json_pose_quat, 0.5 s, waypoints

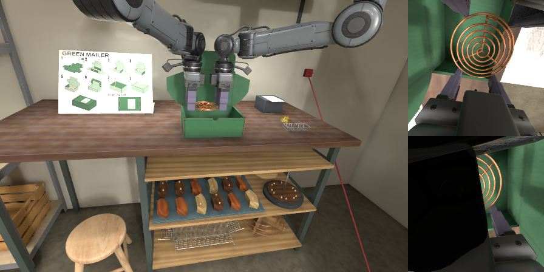R 266 13 121, -1 -1 -100, 100 0 -1, 61. L 266 131 122, 0 1 -100, -100 0 0, 61. Base. Camera -452 206 336, 89 -17 -43, -16 -99 6
{"right": {"position": [0.266, 0.013, 0.121], "rotation": [0.003, 0.708, 0.706, -0.007], "gripper": 0.061}, "left": {"position": [0.266, 0.131, 0.122], "rotation": [0.006, -0.708, 0.706, 0.004], "gripper": 0.061}, "base": [0.000, 0.000, 0.000]}

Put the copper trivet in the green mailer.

{"right": {"position": [0.307, 0.016, 0.067], "rotation": [0.000, 0.706, 0.708, 0.000], "gripper": 0.060}, "left": {"position": [0.306, 0.126, 0.068], "rotation": [0.003, -0.707, 0.707, -0.001], "gripper": 0.060}}
